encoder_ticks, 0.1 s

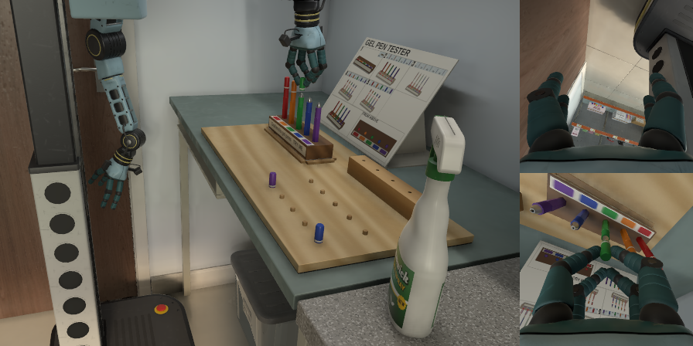R joints 79 38 -88 98 76 -79 -56, 506 -122 1099, 13 6 -99, -44 90 0, 9, tips 19 -13 130, 19 12 130, -19 6 131, -19 -5 131. L joints -12 21 -51 43 -147 48 -46, -20 283 643, -51 8 -86, 27 -93 -25, 112, tips 19 66 131, 19 -66 131, -19 -66 131, -19 66 131. Torso joints 900. Base. Camera 15 -1149 1323, 32 86 -40, 94 -32 5
2943,2483,1044,3159,2910,1149,1413,9,19,-13,130,19,12,130,-19,6,131,-19,-5,131,1909,2288,1470,2542,377,2596,1523,112,19,66,131,19,-66,131,-19,-66,131,-19,66,131,900,0,0,2048

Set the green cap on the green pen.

2933,2487,1036,3165,2892,1163,1419,0,19,-6,128,19,0,126,-19,-7,125,-19,8,125,1909,2288,1470,2542,377,2596,1523,112,19,66,131,19,-66,131,-19,-66,131,-19,66,131,900,0,0,2048
